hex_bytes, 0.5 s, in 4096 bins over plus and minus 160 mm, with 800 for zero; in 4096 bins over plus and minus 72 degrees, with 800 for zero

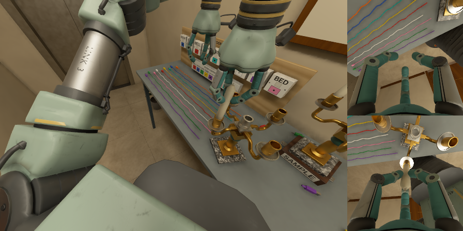R 137 183 236, 7 100 7, -15 8 -99, 14, tips 0 -13 146, 14 8 146, -14 8 146. L 108 188 488, -3 100 -1, 50 1 -86, 36, tips 0 26 147, 22 -13 146, -22 -13 147. Base. Camera 499, 0 73 68, 100 0 0

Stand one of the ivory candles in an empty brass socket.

7FB7FE84B800800800FF38008008008008008008008008007FB7FF7FF800800800BFA800800800800800800800800800800800800
